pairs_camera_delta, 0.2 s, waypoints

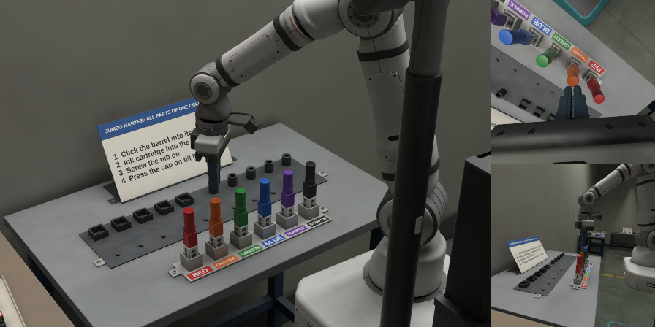R -66 35 1634, 0 87 50, -23 49 -84, 2. Base. Camera 1036, -1 -87 -49

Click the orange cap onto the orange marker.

position x=+0 y=-43 z=-25 rotation rx=+0.0 ry=+0.0 rz=+0.0 grip=+38
